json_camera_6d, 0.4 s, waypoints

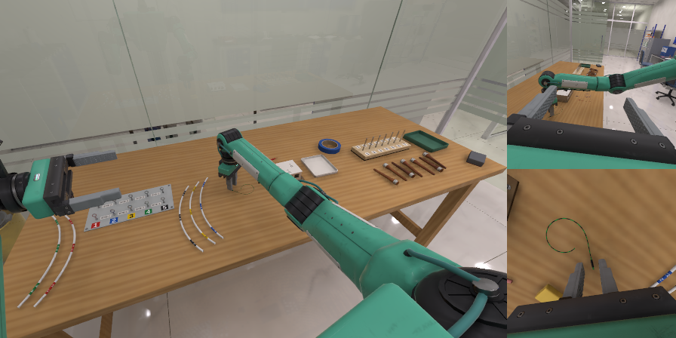R -87 64 926, -2 79 61, -44 54 -72, 24. L -282 9 452, 89 -22 41, 45 62 -64, 110. Camera 651, 0 -79 -61
{"right": {"position": [-0.087, 0.064, 0.926], "rotation": [0.899, 0.283, -0.335, -0.438, 0.542, -0.717], "gripper": 0.024}, "left": {"position": [-0.282, 0.009, 0.452], "rotation": [0.111, -0.748, -0.654, 0.450, 0.625, -0.638], "gripper": 0.110}}

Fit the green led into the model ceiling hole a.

{"right": {"position": [-0.086, 0.074, 0.932], "rotation": [0.902, 0.278, -0.329, -0.430, 0.543, -0.721], "gripper": 0.017}, "left": {"position": [-0.282, 0.009, 0.452], "rotation": [0.112, -0.748, -0.655, 0.451, 0.625, -0.637], "gripper": 0.110}}
